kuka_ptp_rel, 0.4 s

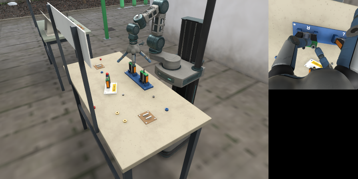R joints 78 -81 -15 135 0 60 -46, 328 -151 125, 0 0 -100, 65 76 0, 21, tips 0 -20 157, 124 0 138, 0 20 158, -123 0 139. Torso joints 575. Base. Camera 1042 829 732, -48 -66 -58, -80 60 -2

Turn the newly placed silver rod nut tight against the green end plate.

PTP_REL {A1 -0.12, A2 0.21, A3 0.25, A4 -0.18, A5 -0.10, A6 -0.05, A7 -0.42}
GRIP(10.5)
SET_thumb({thumb_x 0.0, thumb_y 4.9, thumb_z 0.0})
SET_middle({middle_x 0.0, middle_y -6.1, middle_z 0.8})
